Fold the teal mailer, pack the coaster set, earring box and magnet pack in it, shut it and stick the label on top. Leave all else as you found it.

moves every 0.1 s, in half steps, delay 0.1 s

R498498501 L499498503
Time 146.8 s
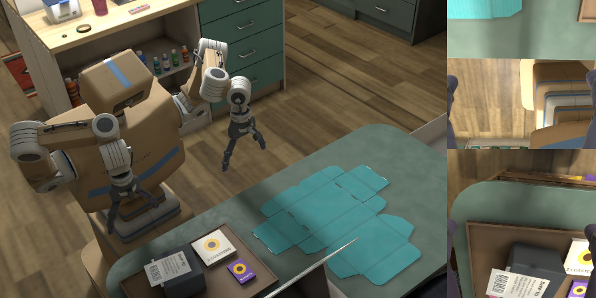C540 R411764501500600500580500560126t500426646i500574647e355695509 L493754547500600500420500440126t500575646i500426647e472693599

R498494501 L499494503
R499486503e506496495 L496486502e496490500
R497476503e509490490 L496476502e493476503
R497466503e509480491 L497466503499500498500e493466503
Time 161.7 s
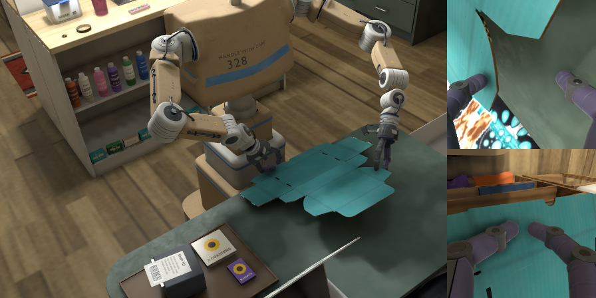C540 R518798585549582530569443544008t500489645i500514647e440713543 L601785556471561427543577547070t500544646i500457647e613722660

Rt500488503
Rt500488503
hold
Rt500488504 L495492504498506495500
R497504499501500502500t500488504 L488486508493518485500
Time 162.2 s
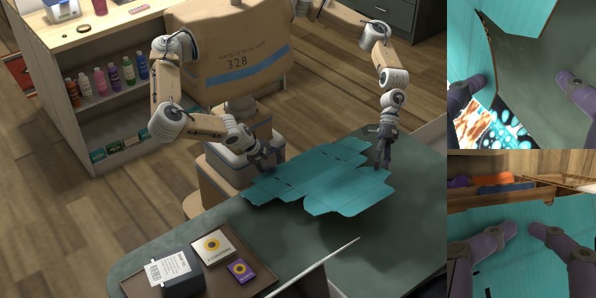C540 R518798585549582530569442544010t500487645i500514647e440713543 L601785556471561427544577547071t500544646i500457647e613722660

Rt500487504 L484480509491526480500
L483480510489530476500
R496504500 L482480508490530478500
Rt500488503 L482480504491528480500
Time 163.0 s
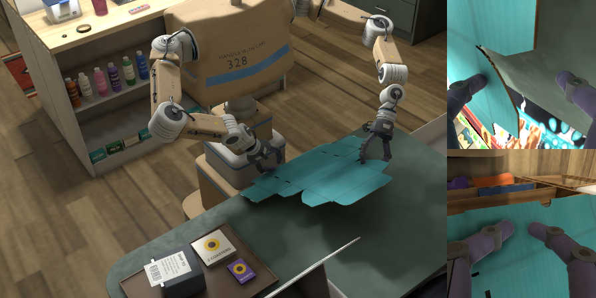C540 R518798585549582531569442544013t500484646i500514647e440713543 L592779553462561431574565517069t500543646i500457646e611717654

R498484496497504497500t500490503 L457502438501496502500t500491499i500513499
R503452492491508495500 L483508466504484509500t500496500i500506500
R515438485478516490500t500493502e499466494 L505514487507478515500t500493499i500509499
R527454477463526481500t500503499e513486499 L513514494508476518500t500501501i500497501
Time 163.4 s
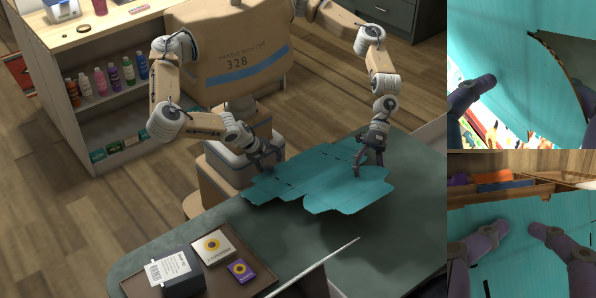C540 R519792583552582525569443544022t500476649i500514647e439709542 L585781543464561430570567522051t500535645i500468646e604719645

R534470469456532476500t500509498 L511514495508476518500t500499500i500502500
R537476466454534476500t500509498 L511514495507476516500t500501501i500497501
R538488457462528480500t500506498 L511514495507476516500t500498500i500503500
R540506447477518488500 L511516495507476516500t500493499i500511498
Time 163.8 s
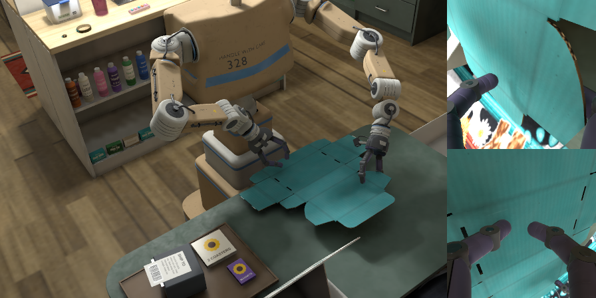C540 R527785575566574487570445546014t500484647i500514647e444714543 L588785541468561428556574538050t500534646i500468646e601723644

R531526451490508493500 L506512495506482513500t500487497i500519495
R516540473497504497500e501526508 Lt500488497i500518495
R503546492 Lt500504501i500492502
R500548500 Lt500510503
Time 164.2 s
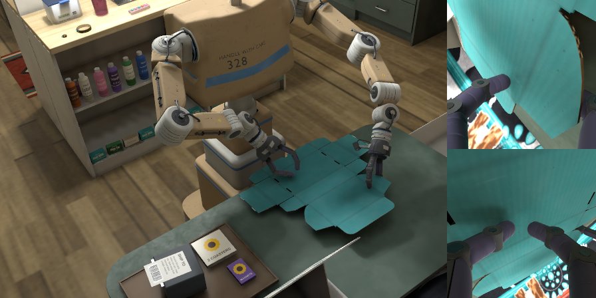C540 R532792567568571478571446545011t500486646i500514647e444719545 L590787539471561427545577546020t500522643i500485642e600724643

R497540503 Lt500511503
R498524505500498500500t500494503 Lt500506502
R498514505t500490505 Lt500502501
Rt500487506
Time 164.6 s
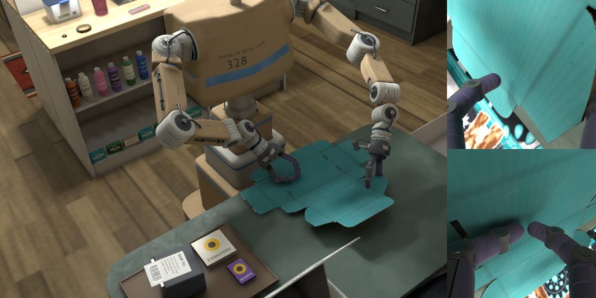C540 R532797566568570477571445545002t500495641i500514647e444722546 L590787540471561426546577545049t500536647i500470646e600724643

Rt500484507 Lt500498499
Rt500482508 L494490507497510493500t500497499
Rt500480508 L486478517491530480500t500496499
Rt500479508 L482472523487542471500t500496499
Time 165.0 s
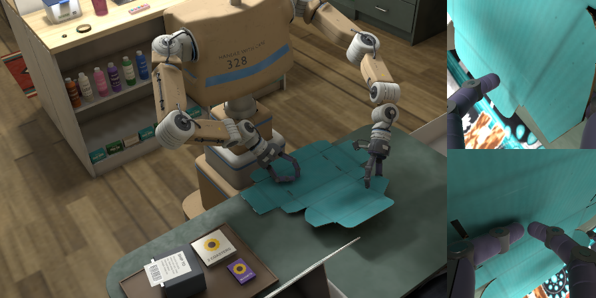C540 R532797566568570478571445545003t500494642i500514647e444722546 L589786540469561427551576541048t500535646i500470646e601723644

Rt500477508 L481470526486546469500t500495500
Rt500476508 L482470528484546468500e522466505
Rt500474508 L483470530482548469500t500496500
Rt500473508 L485472531480548470500
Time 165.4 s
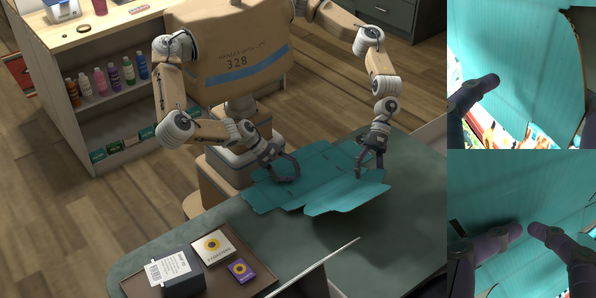C540 R532796566568570478570445545004t500493643i500514647e444722546 L585781546459561432577563510046t500532647i500470646e606716647

Rt500472508 L486472533480548470500t500496499
Rt500470508 L485472535481546471500
Rt500469507 L486474537479546472500
Rt500469507 L485476540478546475500
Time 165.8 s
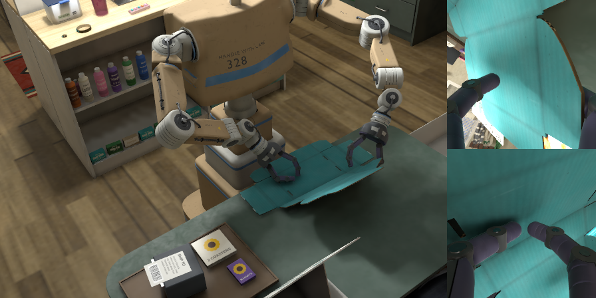C540 R533796567568569478570445545006t500491644i500514647e444722546 L582776553450561438586543472044t500531646i500470646e611710650

Rt500469507 L484474542478548475500
Rt500469507 L484476547476548476500
Rt500468507 L481482550474548476500
L479488555471546478500
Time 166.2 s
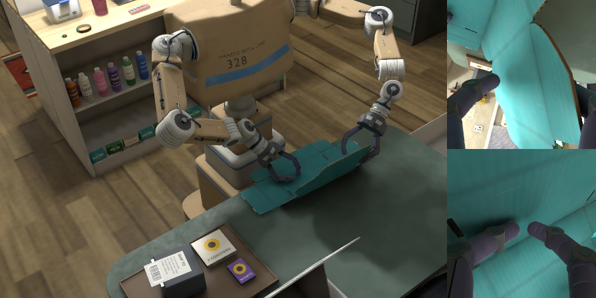C540 R533796567569569478570445545007t500490644i500514647e444722546 L578771563441560447576519437044t500531646i500470646e615704654

Rt500468507 L476494559467542480500
Rt500468507 L474504555473534488500t500500499i500498500
Rt500467507 L471516548484522498500e509506516
L469526538494516505500t500503500i500495500e501516508
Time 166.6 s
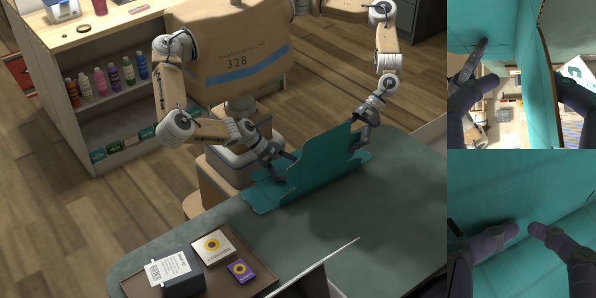C540 R533796567569569478570445545008t500489644i500514647e444722546 L574770573435558451558496418045t500531646i500470646e618703660

L471532533497516508500t500503500
L477540528499520507500t500506500i500493500
Rt500467507 L483546525499522503500t500505500i500495500
L489550525501526497500t500509500i500492500
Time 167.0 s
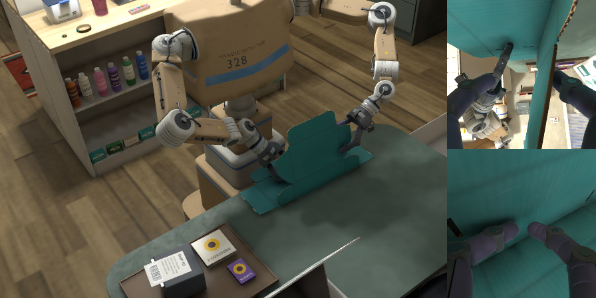C540 R533796567569569478570445545008t500489644i500514647e444722546 L568779581425553460545495411059t500539646i500464646e616709659

Rt500466507 L496548521503530492500
L497546523504534489500t500507500i500492500
L495544528504534485500t500504500
L495522518t500495500i500506500
